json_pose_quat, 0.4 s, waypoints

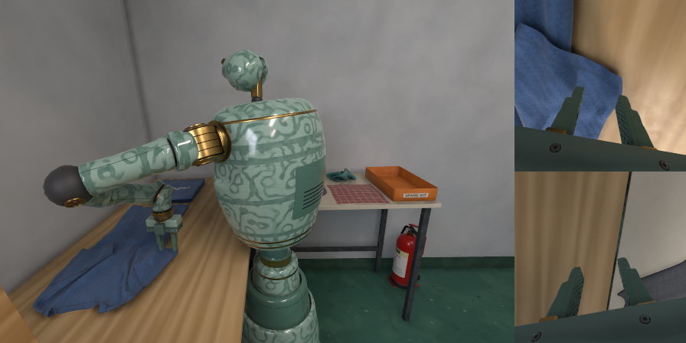R 474 -383 966, 18 -3 -98, -50 -87 -6, 43. L 259 296 839, 1 1 -100, -80 -60 -1, 41. Base. Camera -504 629 1357, 65 -70 -31, -74 -67 -4
{"right": {"position": [0.474, -0.383, 0.966], "rotation": [0.009, -0.962, 0.259, -0.089], "gripper": 0.043}, "left": {"position": [0.259, 0.296, 0.839], "rotation": [0.008, -0.894, 0.448, 0.000], "gripper": 0.041}, "base": [0.000, 0.000, 0.000]}

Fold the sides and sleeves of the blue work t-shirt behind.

{"left": {"position": [0.247, 0.286, 0.819], "rotation": [0.004, -0.888, 0.460, 0.000]}}
